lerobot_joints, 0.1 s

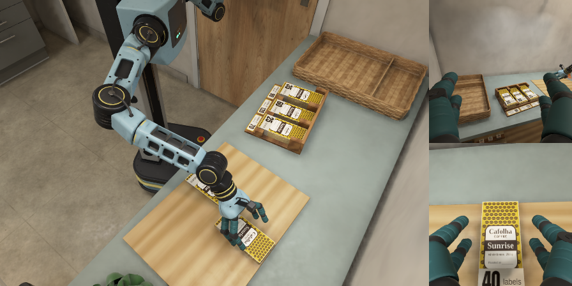R joints 54 92 -69 81 -105 40 -61, 495 -659 892, 53 -30 -79, -49 -87 0, 86, tips 19 -51 131, 19 51 131, -19 51 131, -19 -51 131. L joints 18 32 52 143 -80 91 -88, 355 272 1227, 75 -66 -7, -65 -76 5, 112, tips 19 66 131, 19 -66 131, -19 -66 131, -19 66 131. Torso joints 656. Base. Camera 471 -986 1687, -13 60 -79, 98 22 0
{"right_j1.pos": 54.0, "right_j2.pos": 91.6, "right_j3.pos": -69.0, "right_j4.pos": 81.4, "right_j5.pos": -104.6, "right_j6.pos": 40.4, "right_j7.pos": -61.1, "right_grip.pos": 77, "right_thumb_x.pos": 18.6, "right_thumb_y.pos": -50.9, "right_thumb_z.pos": 131.2, "right_index_x.pos": 18.6, "right_index_y.pos": 51.0, "right_index_z.pos": 131.5, "right_middle_x.pos": -18.6, "right_middle_y.pos": 50.9, "right_middle_z.pos": 131.0, "right_ring_x.pos": -18.6, "right_ring_y.pos": -51.3, "right_ring_z.pos": 131.0, "left_j1.pos": 18.4, "left_j2.pos": 31.7, "left_j3.pos": 52.3, "left_j4.pos": 143.3, "left_j5.pos": -80.4, "left_j6.pos": 91.0, "left_j7.pos": -88.2, "left_grip.pos": 100, "left_thumb_x.pos": 18.6, "left_thumb_y.pos": 66.1, "left_thumb_z.pos": 131.0, "left_index_x.pos": 18.6, "left_index_y.pos": -66.2, "left_index_z.pos": 131.0, "left_middle_x.pos": -18.6, "left_middle_y.pos": -66.2, "left_middle_z.pos": 131.0, "left_ring_x.pos": -18.6, "left_ring_y.pos": 66.2, "left_ring_z.pos": 131.0, "t1.pos": 656.3, "forward.pos": 0.0, "left.pos": 0.0, "turn_left.pos": 0.0}

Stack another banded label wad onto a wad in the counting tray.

{"right_j1.pos": 51.7, "right_j2.pos": 89.8, "right_j3.pos": -70.8, "right_j4.pos": 79.6, "right_j5.pos": -105.7, "right_j6.pos": 36.4, "right_j7.pos": -59.6, "right_grip.pos": 77, "right_thumb_x.pos": 18.6, "right_thumb_y.pos": -50.3, "right_thumb_z.pos": 131.1, "right_index_x.pos": 18.6, "right_index_y.pos": 51.3, "right_index_z.pos": 131.4, "right_middle_x.pos": -18.6, "right_middle_y.pos": 51.2, "right_middle_z.pos": 131.0, "right_ring_x.pos": -18.6, "right_ring_y.pos": -51.7, "right_ring_z.pos": 131.0, "left_j1.pos": 18.4, "left_j2.pos": 31.7, "left_j3.pos": 52.3, "left_j4.pos": 143.3, "left_j5.pos": -80.4, "left_j6.pos": 91.0, "left_j7.pos": -88.2, "left_grip.pos": 100, "left_thumb_x.pos": 18.6, "left_thumb_y.pos": 66.1, "left_thumb_z.pos": 131.0, "left_index_x.pos": 18.6, "left_index_y.pos": -66.2, "left_index_z.pos": 131.0, "left_middle_x.pos": -18.6, "left_middle_y.pos": -66.2, "left_middle_z.pos": 131.0, "left_ring_x.pos": -18.6, "left_ring_y.pos": 66.2, "left_ring_z.pos": 131.0, "t1.pos": 656.3, "forward.pos": -0.1, "left.pos": 0.0, "turn_left.pos": 0.0}
